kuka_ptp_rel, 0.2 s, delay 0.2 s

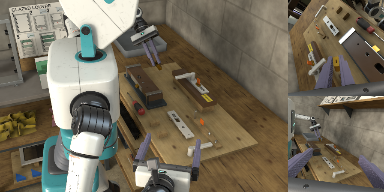R joints -23 34 66 125 -41 93 -48, 266 -304 311, 42 90 -7, 91 -42 5, 128. L joints 88 100 -87 100 133 -75 60, 385 403 178, 27 -65 -71, -84 21 -50, 17. Torso joints 355. Base. Camera 48 -974 933, 16 81 -56, 98 -20 0

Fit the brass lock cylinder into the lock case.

L: PTP_REL {A1 -1.18, A2 0.13, A3 -0.05, A4 -2.28, A5 1.90, A6 -2.38, A7 4.75}
L: GRIP(0.3)
